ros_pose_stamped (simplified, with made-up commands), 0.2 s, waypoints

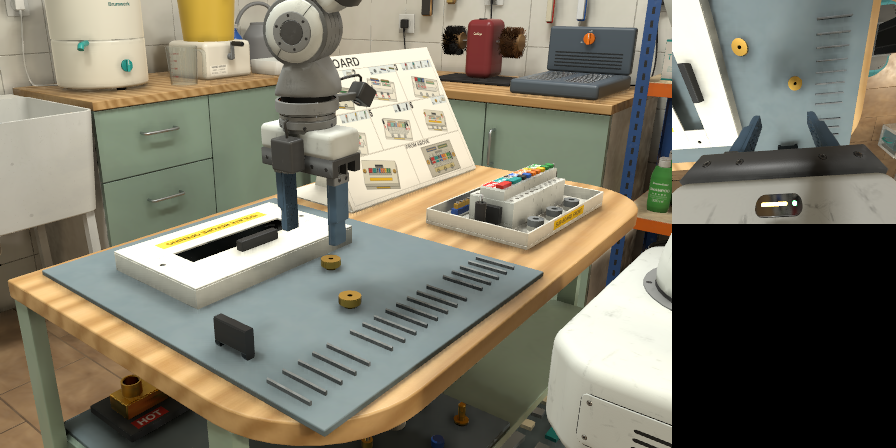R 472 161 119, 0 -3 -100, -100 1 0, 66. Base. Camera -10 674 373, 62 -71 -34, -76 -65 -1
pose: {position: {x: 0.4723, y: 0.1608, z: 0.1190}, orientation: {x: 0.704, y: -0.710, z: 0.012, w: 0.012}}
gripper: {position: 0.0656}
base: {forward: 0.0000, left: 0.0000, turn_left: 0.000}

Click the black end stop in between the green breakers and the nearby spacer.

pose: {position: {x: 0.4752, y: 0.2171, z: 0.1177}, orientation: {x: 0.707, y: -0.707, z: 0.005, w: 0.005}}
